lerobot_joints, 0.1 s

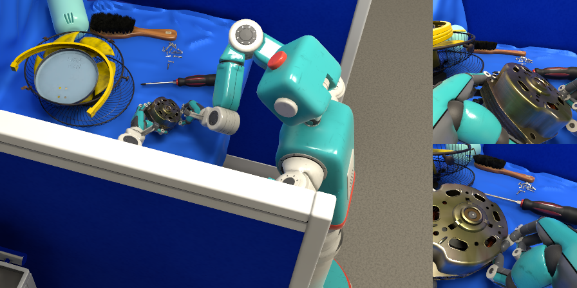R joints 118 21 -119 124 -129 101 14, 399 -75 27, 67 20 -72, 27 -96 -1, 0, tips 11 23 72, 12 35 73, 4 29 44, -7 28 39, -14 27 36. L joints 73 4 -29 44 94 -78 -11, 445 -48 41, -53 -65 -54, -71 69 -14, 63, tips 10 12 79, 14 -75 79, 3 -75 81, -9 -73 79, -19 -67 69. Torso joints 164. Camera 67 981 1457, 12 -57 -81, -96 -27 4
{"right_j1.pos": 118.2, "right_j2.pos": 21.3, "right_j3.pos": -118.9, "right_j4.pos": 123.6, "right_j5.pos": -129.3, "right_j6.pos": 101.3, "right_j7.pos": 14.2, "right_grip.pos": 0, "right_thumb_x.pos": 11.1, "right_thumb_y.pos": 22.6, "right_thumb_z.pos": 71.8, "right_index_x.pos": 12.2, "right_index_y.pos": 35.4, "right_index_z.pos": 73.1, "right_middle_x.pos": 4.1, "right_middle_y.pos": 28.8, "right_middle_z.pos": 44.1, "right_ring_x.pos": -6.7, "right_ring_y.pos": 27.8, "right_ring_z.pos": 39.2, "right_little_x.pos": -14.4, "right_little_y.pos": 26.6, "right_little_z.pos": 35.6, "left_j1.pos": 73.4, "left_j2.pos": 3.7, "left_j3.pos": -29.2, "left_j4.pos": 44.4, "left_j5.pos": 93.9, "left_j6.pos": -77.8, "left_j7.pos": -10.8, "left_grip.pos": 100, "left_thumb_x.pos": 9.8, "left_thumb_y.pos": 11.7, "left_thumb_z.pos": 79.0, "left_index_x.pos": 14.4, "left_index_y.pos": -74.8, "left_index_z.pos": 79.2, "left_middle_x.pos": 3.0, "left_middle_y.pos": -75.3, "left_middle_z.pos": 80.6, "left_ring_x.pos": -9.0, "left_ring_y.pos": -73.2, "left_ring_z.pos": 78.6, "left_little_x.pos": -18.8, "left_little_y.pos": -66.8, "left_little_z.pos": 68.6, "t1.pos": 164.0}

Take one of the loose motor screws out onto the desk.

{"right_j1.pos": 118.7, "right_j2.pos": 21.5, "right_j3.pos": -118.6, "right_j4.pos": 124.2, "right_j5.pos": -128.8, "right_j6.pos": 101.6, "right_j7.pos": 14.2, "right_grip.pos": 0, "right_thumb_x.pos": 11.1, "right_thumb_y.pos": 24.8, "right_thumb_z.pos": 70.3, "right_index_x.pos": 13.1, "right_index_y.pos": 30.4, "right_index_z.pos": 70.5, "right_middle_x.pos": 4.0, "right_middle_y.pos": 28.8, "right_middle_z.pos": 44.7, "right_ring_x.pos": -6.8, "right_ring_y.pos": 28.0, "right_ring_z.pos": 39.2, "right_little_x.pos": -14.2, "right_little_y.pos": 26.7, "right_little_z.pos": 35.5, "left_j1.pos": 73.4, "left_j2.pos": 3.7, "left_j3.pos": -29.2, "left_j4.pos": 44.5, "left_j5.pos": 93.8, "left_j6.pos": -77.7, "left_j7.pos": -10.6, "left_grip.pos": 98, "left_thumb_x.pos": 8.7, "left_thumb_y.pos": 7.7, "left_thumb_z.pos": 80.0, "left_index_x.pos": 12.4, "left_index_y.pos": -70.0, "left_index_z.pos": 81.4, "left_middle_x.pos": 2.7, "left_middle_y.pos": -69.7, "left_middle_z.pos": 81.4, "left_ring_x.pos": -7.0, "left_ring_y.pos": -69.5, "left_ring_z.pos": 80.0, "left_little_x.pos": -19.3, "left_little_y.pos": -66.9, "left_little_z.pos": 68.6, "t1.pos": 164.0}
